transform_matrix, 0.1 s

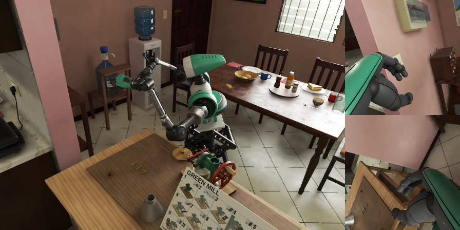R 500 -113 270, -12 96 -23, 80 -4 -60, 33, tips 15 23 125, 24 71 125, 6 71 125, -10 40 66, -21 39 59. L 599 313 422, 54 -49 -68, -78 1 -63, 33, tips 15 -23 125, 24 -71 125, 6 -71 125, -10 -40 66, -21 -39 60. Base. Camera 301 1606 1026, -2 -85 -52, -100 0 4
right matrix: 0.588 0.799 -0.125 0.500 0.260 -0.041 0.965 -0.113 0.766 -0.600 -0.232 0.270; gripper: 0.033; thumb: 0.015 0.023 0.125; index: 0.024 0.071 0.125; middle: 0.006 0.071 0.125; ring: -0.010 0.040 0.066; little: -0.021 0.039 0.059
left matrix: -0.314 -0.779 0.543 0.599 -0.872 0.011 -0.489 0.313 0.375 -0.627 -0.682 0.422; gripper: 0.033; thumb: 0.015 -0.023 0.125; index: 0.024 -0.071 0.125; middle: 0.006 -0.071 0.125; ring: -0.010 -0.040 0.066; little: -0.021 -0.039 0.060
base: 0.000 0.000 0.000

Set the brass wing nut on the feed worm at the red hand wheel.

right matrix: 0.588 0.799 -0.125 0.500 0.261 -0.041 0.965 -0.112 0.765 -0.600 -0.232 0.270; index: 0.024 0.070 0.125; ring: -0.010 0.041 0.065
left matrix: -0.282 -0.820 0.499 0.601 -0.893 0.034 -0.448 0.344 0.350 -0.572 -0.742 0.386; gripper: 0.032; thumb: 0.014 -0.023 0.124; index: 0.024 -0.070 0.125; middle: 0.006 -0.071 0.126
